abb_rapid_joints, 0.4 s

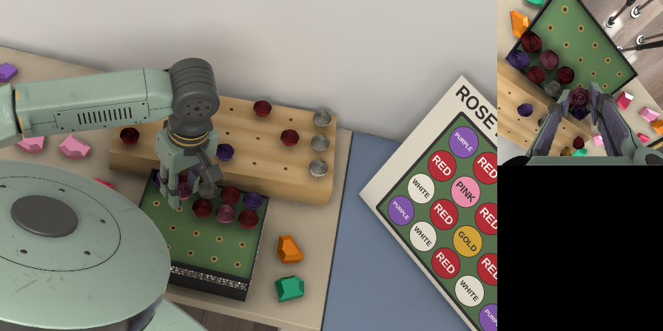R joints -86 109 66 127 61 96 66, 550 95 133, 0 0 -100, -92 39 0, 31. Torso joints 535. Base. Camera -137 -300 1261, 56 23 -79, 54 -83 13
MoveAbsJ [-85.6,108.6,66.4,126.9,61.0,96.4,66.2], vmax, fine, tool0;
g_MoveTo 31.1;
Set_torso [534.8];
Set_base [0.0,0.0,0.0];

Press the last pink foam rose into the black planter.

MoveAbsJ [-85.7,107.7,68.1,128.1,62.7,95.3,66.0], vmax, fine, tool0;
g_MoveTo 23.2;
Set_base [-0.1,0.1,0.0];
